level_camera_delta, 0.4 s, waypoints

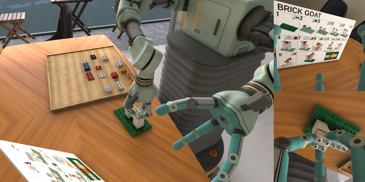R 33 510 477, -3 100 4, -51 -5 86, 29, tips 0 -19 145, 22 13 146, -20 12 146. L 100 296 194, -83 39 -41, -54 -76 36, 142, tips 0 82 147, 71 -41 147, -71 -41 147. Base. Camera 1345, 3 65 76, 100 -4 0

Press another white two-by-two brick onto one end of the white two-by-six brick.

R499503501500501500485t501503499i477495490m519497492 L500500500 B500500500
